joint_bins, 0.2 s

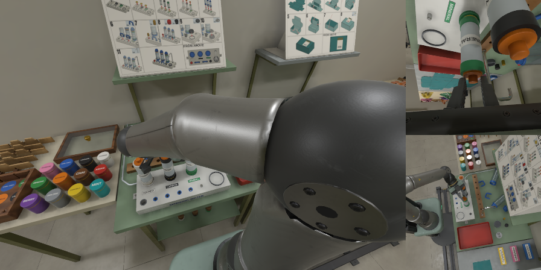R joints -14 -3 24 128 -48 71 -59, 384 71 187, 37 -63 -68, 86 50 0, 24. Torso joints 447. Base. Camera 12 127 603, 70 -20 -69, -28 -96 0

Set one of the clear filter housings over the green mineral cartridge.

126 127 129 119 133 136 123 65 128 128 128 128
